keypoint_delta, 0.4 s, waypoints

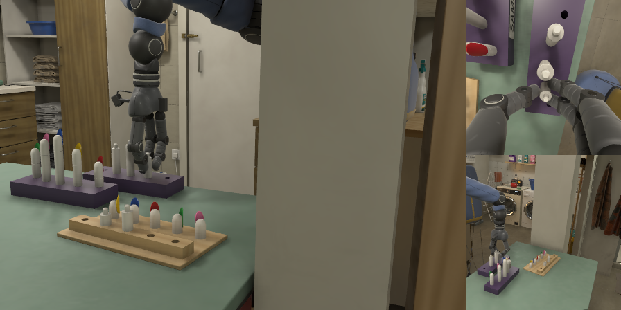R -197 269 1112, -2 100 0, 31 1 95, 10, tips 0 -18 177, 15 15 178, -15 14 178. Camera 341, 0 22 98, 100 -2 0

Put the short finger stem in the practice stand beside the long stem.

R499495499497501488506501513t500493500i500508500m500509500
